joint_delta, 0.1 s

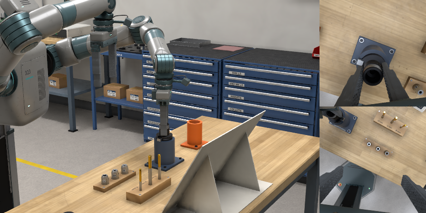R joints 129 36 -96 107 -55 97 -109, 497 -165 374, 0 0 -100, 0 -100 0, 128. L joints 110 13 -114 84 -68 74 -106, 652 23 137, 0 0 -100, 18 -98 0, 40. Torso joints 713. Camera 1177 -1826 792, -27 92 -28, 96 28 -1

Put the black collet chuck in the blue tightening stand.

R501501500502500500501500 L503501502500502503499518
